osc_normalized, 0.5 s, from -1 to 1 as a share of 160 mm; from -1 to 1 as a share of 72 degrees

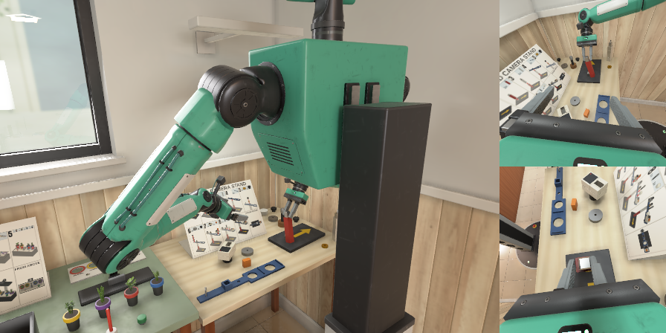R 560 -298 156, -10 59 -80, 99 15 -1, 29. L 459 46 304, 33 -82 -46, -93 -20 -31, 110. Base. Camera -489 548 766, 82 -50 -26, -52 -85 -3

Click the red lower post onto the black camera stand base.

[-0.019, -0.007, 0.002, 0.000, 0.000, 0.000, 1.00, 0.000, 0.000, 0.000, 0.000, 0.000, 0.000, -1.00, 0.000, 0.000, 0.000]
